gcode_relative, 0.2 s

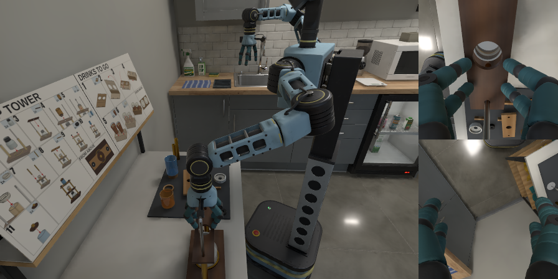R 378 -160 478, 0 0 -100, 0 100 0, 112, tips 19 -66 131, 19 66 131, -19 66 131, -19 -66 131. L 133 663 176, -1 0 -100, 85 53 -1, 38, tips 18 26 131, 19 -28 131, -19 -28 131, -19 26 131. Base. Camera -142 1022 719, 49 -71 -50, -84 -55 -3

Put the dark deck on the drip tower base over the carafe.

T2 G91 G1 X0.5 Y-0.4 Z-5.3 A0.0 B0.0 C0.0 S22.7
